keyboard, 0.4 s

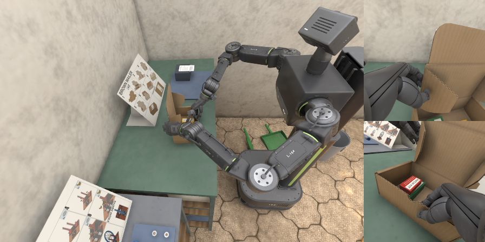R 17 786 707, 4 92 -40, -99 -1 -13, 0, tips 13 34 105, 18 45 106, 4 44 105, -10 41 103, -23 40 92. L -112 683 591, -5 64 77, 100 3 3, 13, tips 12 -36 99, 17 -60 105, 3 -64 104, -10 -70 103, -23 -72 92. Base. Camera 844, -7 75 66, 100 10 0

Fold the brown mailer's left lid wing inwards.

L> w6 i1 z32 index 0 4 0 middle 0 4 0 ring 0 3 0 little 0 4 0
